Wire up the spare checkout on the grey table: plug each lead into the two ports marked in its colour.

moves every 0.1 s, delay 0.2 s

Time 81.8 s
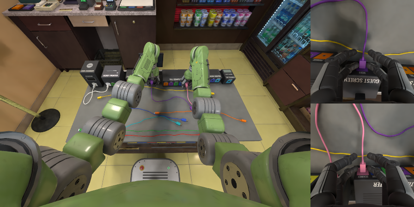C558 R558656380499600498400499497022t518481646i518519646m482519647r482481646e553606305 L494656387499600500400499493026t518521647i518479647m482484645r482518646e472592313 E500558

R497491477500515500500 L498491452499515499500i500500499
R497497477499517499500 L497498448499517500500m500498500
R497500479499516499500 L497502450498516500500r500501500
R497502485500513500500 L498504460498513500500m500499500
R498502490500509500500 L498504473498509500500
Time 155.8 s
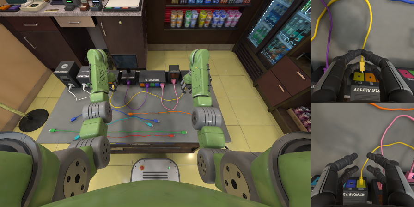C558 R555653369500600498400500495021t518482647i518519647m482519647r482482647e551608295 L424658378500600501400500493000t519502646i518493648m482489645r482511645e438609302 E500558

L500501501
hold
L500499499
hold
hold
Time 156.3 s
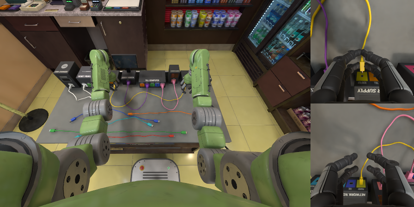C558 R555653369500600498400500495021t518482647i518519647m482519647r482482647e551608295 L424660380500600501400500500000t519502646i518493648m482489645r482511645e439609304 E500558

L500499499
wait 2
L500499501500502500500
L499499504500504500500
L499498506500504500500
L500499505
L500499504500501500500
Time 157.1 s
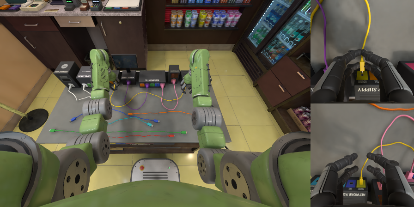C558 R555653369500600498400500495021t518482647i518519647m482519647r482482647e551608295 L424660382500600501400500503000t519502646i518493648m482489645r482511645e438608305 E500558

L500499504
L500499504
L501498504
L501498503
L500498504
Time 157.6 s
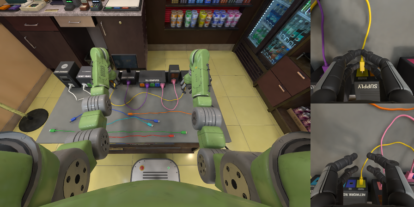C558 R555653369500600498400500495021t518482647i518519647m482519647r482482647e551608295 L424660385500600501400500505000t519502646i518493648m482489645r482511645e438605308 E500558

L500498504
L500497505
L500496507
L500496508
L500495510
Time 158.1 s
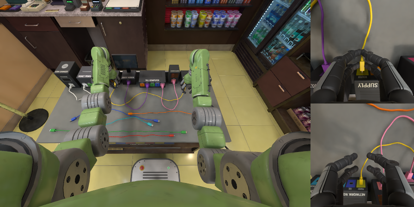C558 R555653370500600499400500495021t518482647i518519647m482519647r482482647e551608296 L424660387500600500400500505000t519502646i518493648m482489645r482511645e438604311 E500558

L500498505t500470479
hold
hold
hold
hold
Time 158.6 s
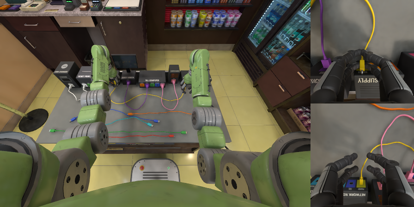C558 R555653369500600498400500495021t518482647i518519647m482519647r482482647e551608295 L424659389500600501400500504000t519502646i518493648m482489645r482511645e437601312 E500558

L500499502t499473481i500542468m500538475r500463476
L499499503t499479486i500534477m500530483r500470484
L499499503t500485491i500525485m500522489r500479490
L499499504t500493495i500515492m500513495r500488496
Lt500499499i500505497m500504499r500497500
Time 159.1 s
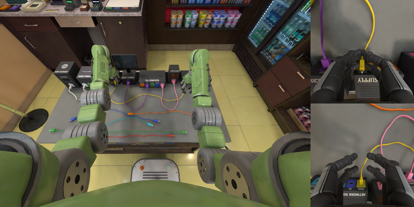C558 R555653369500600498400500495021t518482647i518519647m482519647r482482647e551608295 L424659390500600501400500504000t518502646i518493648m482489646r482511645e437601313 E500558

Lt500499498r500497499
Lt500499498i500505497
hold
hold
L500499500i500504498
L500498498t500502500i500500499m500504498r500499499
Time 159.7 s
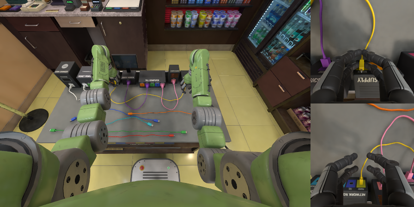C558 R555653370500600498400500495021t518482647i518519647m482519647r482482647e551608296 L424659390500600501400500503000t519505645i518492647m482487647r482511646e437601314 E500558

L500499497t500510500i500493500m500500499r500502500
L500499496t500514501i500488501m500497500r500503501
L500500492499500500500r500503501
L500500488500498500500t500505501i500494500m500498500r500503501
L500501484500497500500i500499500r500502500
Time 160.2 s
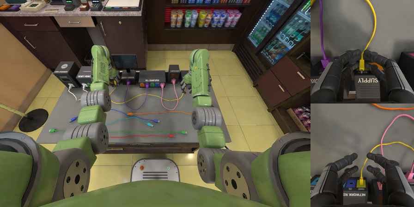C558 R555653369500600498400500495021t518482647i518519647m482519647r482482647e551608295 L424659389500600501400500504010t519514645i518487647m482486647r482513646e438602311 E500558

L500501483t500499500
L500502486499498500500i500501500
L501501491t500498500
Li500501499
L501500498500500500500i500502499
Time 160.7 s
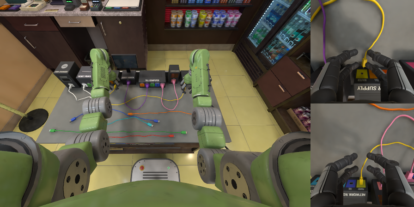C558 R555653369500600498400500495021t518482647i518519647m482519647r482482647e551608295 L424660382500600501400500501020t519518646i518482647m482484647r482516647e438607306 E500558

hold
L500499498i500501500
Lt500498500i500502500m500503500r500497500
Lt500496500i500505500m500505500r500495500
Lt500496500m500505500r500495500
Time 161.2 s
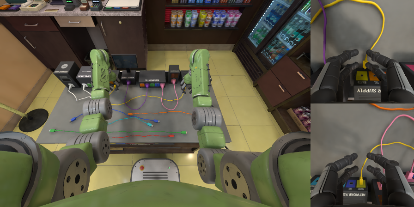C558 R555653369500600498400500495021t518482647i518519647m482519647r482482647e551608295 L424660381500600501400500500017t519516646i518484646m482484647r482516647e438608305 E500558

Lt500496500i500505500m500505500r500495500
Lt500496500i500505500m500505500r500495500
Lt500496500i500505500m500505500r500495500
Lt500496500i500505500m500505500r500495500
Lt500496500i500505500m500504500r500496500
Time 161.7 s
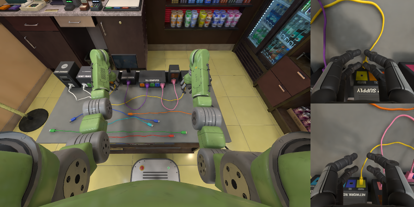C558 R555653369500600498400500495021t518482647i518519647m482519647r482482647e551608295 L424660381500600501400500500004t519510646i518490647m482491647r482509647e438608305 E500558

Lt500496500
Lt500493497i500511495m500513494r500487494
Lt500489495i500517492m500518491r500482491
L500498500t500496498i500507497m500508497r500492497
L500498502t500497499i500506498m500506498r500494498
L500497503i500505497m500506497r500494497
L501497503t500497499
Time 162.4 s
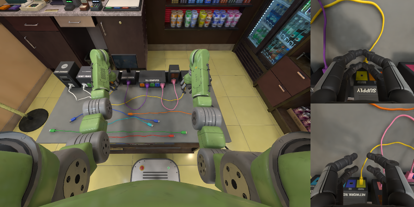C558 R555653369500600498400500495021t518482647i518519647m482519647r482482647e551608295 L424660381500600501400500500000t519506646i518495647m482494647r482506647e438608305 E500558

L501497503t500497498i500505497m500506497
L500498503i500505498r500494497
L500497503
L500497503
L500498503t500498499m500505497
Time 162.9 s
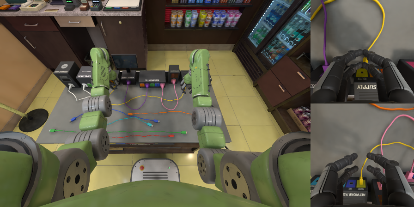C558 R555653369500600498400500495021t518482647i518519647m482519647r482482647e551608295 L424659384500600501400500500000t519507646i518494646m482494647r482506647e438606307 E500558

L500498503r500495497
hold
hold
Li500504498m500505498r500495498
hold
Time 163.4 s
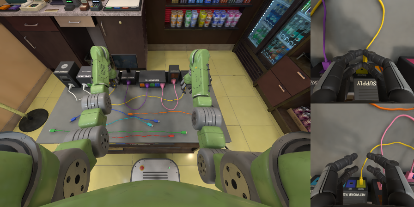C558 R555653369500600498400500495021t518482647i518519647m482519647r482482647e551608295 L424659386500600501400500500000t519507646i518494646m482494646r482506646e438604309 E500558

L500498499m500504498
L498496498499501500500t500501499i500500499m500500499r500500499
L496495497498503500500t500508500i500491500m500491500r500509500
L495494497498503500500t500512500i500486500m500486500r500514500
L495495497499503500500i500487501
L496496498499502500500i500492501
Li500497500
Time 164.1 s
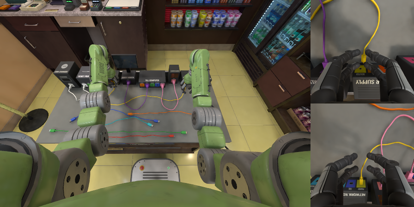C558 R555653369500600498400500495021t518482647i518519647m482519647r482482647e551608294 L423657385500600498400500503015t519516646i518485646m482485646r482515646e437602310 E500558

Lm500500501r500501500
Lm500501500r500499500
Lm500501500
Lt500499500i500501500
hold
Lm500501500r500499500
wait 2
L502500498500501506500t500496500i500504500m500505500r500496500
L504501498500501512500
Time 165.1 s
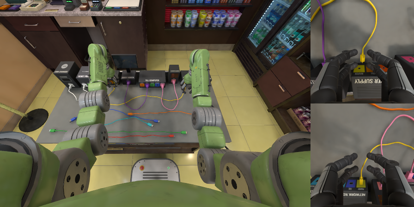C558 R555653369500600498400500495021t518482647i518519647m482519647r482482647e551608294 L422656385500600498400500505021t519519646i518481646m482481646r482519646e437601311 E500558

L507503499500500516500i500504500r500496500
L508504499500500519500t500494498i500510496m500510496r500490496
L508505498500500520500t500499500i500501500m500501500r500499500
L507507498500500520500t500495498i500508497m500508497r500492497
L506510499500499518500t500502501i500496502m500496502r500504502
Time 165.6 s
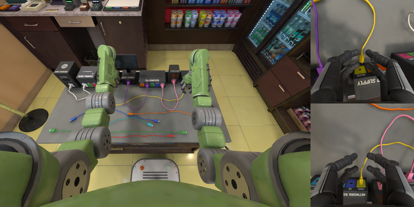C558 R555653369500600498400500495021t518482647i518519647m482519647r482482647e551608295 L423658385479598498402479505011t519514646i518487646m482487646r482513646e444604310 E500558

L506513499500500515500
L503512499500500509500t500503502
L501509498i500498501r500502501
L500504498
hold
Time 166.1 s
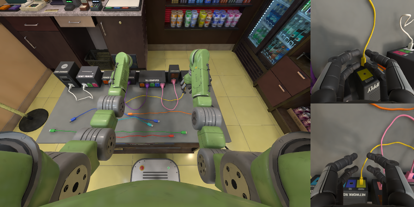C558 R555653369500600498400500495021t518482647i518519647m482519647r482482647e551608294 L425663385453588497412453505011t519514646i518487646m482487646r482513646e452607309 E500558

hold
hold
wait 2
L499501498
hold
hold
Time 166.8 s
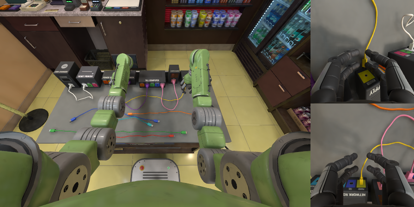C558 R555653369500600498400500495021t518482647i518519647m482519647r482482647e551608295 L425664385453588497412453505012t519514647i518486647m482486646r482514646e452608309 E500558

hold
hold
L497500498500500497500r500498500
L494500499500500494500
L492501499499500491500
